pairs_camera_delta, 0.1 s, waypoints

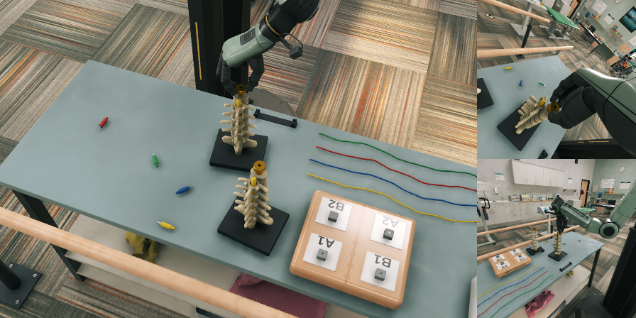R 6 -183 1168, -1 59 81, -100 2 -3, 19, tips 18 36 149, 30 75 149, 8 73 150, -13 52 68. Base. Camera 1097, 1 -59 -81

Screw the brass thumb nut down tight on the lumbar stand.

position x=-2 y=+1 z=-1 rotation rx=+0.3 ry=-1.7 rz=-3.0 grip=-15 thumb thumb_x=+1 thumb_y=+6 thumb_z=-2 index index_x=+0 index_y=-2 index_z=-1 middle middle_x=+0 middle_y=-2 middle_z=-1 ring ring_x=+0 ring_y=+0 ring_z=+0 | base forward=+0 left=+0 turn_left=+0.0
